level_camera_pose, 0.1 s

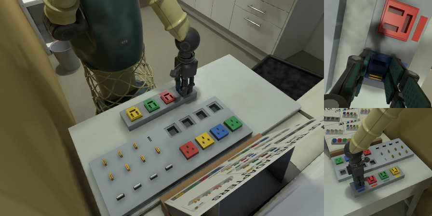R 70 636 632, -1 100 0, -53 -1 85, 34. Camera 705, -3 77 63, 100 4 0
R518659408499600500447499585034

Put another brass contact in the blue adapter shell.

R518658408
